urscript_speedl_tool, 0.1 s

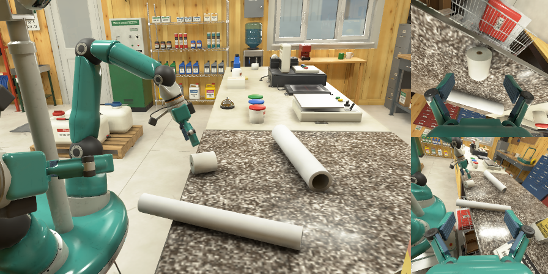R -189 201 415, 43 31 85, 90 -23 -37, 96. L -54 384 949, 34 94 -7, -27 17 95, 96. Camera 491, -1 36 93, 100 3 0

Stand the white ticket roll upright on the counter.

speedl(in_tool([0.000, 0.000, 0.000, 0.00, 0.00, 0.00]), a=5) # right
rq_move(0) # right
speedl(in_tool([-0.001, -0.005, 0.076, 0.00, 0.00, 0.00]), a=5) # left
rq_move(0) # left
